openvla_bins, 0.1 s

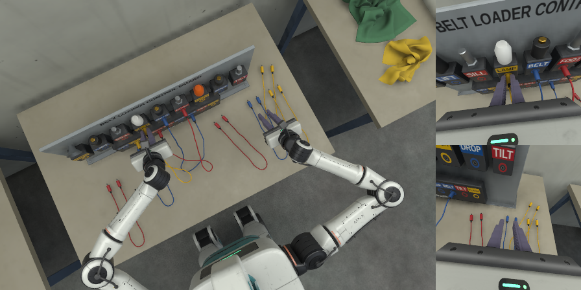R 186 -118 1152, -32 -54 78, 89 -45 6, 25. L -264 -43 1069, -32 -54 78, 89 -45 5, 12. Base. Camera 1284, 0 -12 -99

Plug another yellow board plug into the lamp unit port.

128 128 128 128 128 128 51 128 128 128 128 128 128 53 128 128 128
